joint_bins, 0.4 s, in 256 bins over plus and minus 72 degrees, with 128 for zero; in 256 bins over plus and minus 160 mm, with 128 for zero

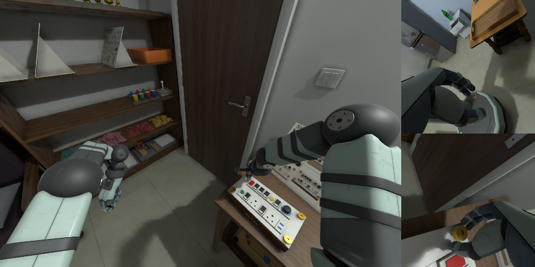R joints 140 28 1 117 28 18 7, 487 -368 847, -1 1 -100, 84 -54 -2, 31, tips 13 17 105, 20 60 105, 5 61 105, -8 34 55. L joints 113 -10 -30 60 -73 -81 -150, 495 239 880, 1 0 -100, 88 -48 1, 31, tips 13 -17 104, 19 -61 106, 5 -61 105, -8 -34 55. Torso joints 664. Base. Camera 140 -23 1414, 78 -21 -59, -26 -97 0

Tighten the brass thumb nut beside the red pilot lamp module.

137 149 107 115 77 94 29 99 128 128 128 128 128 128 128 128 128 128 128 128 128 128 128 128 128 128 128 98 128 128 128 128 128 128 128 128 128 128 128 128 128 128 128 128
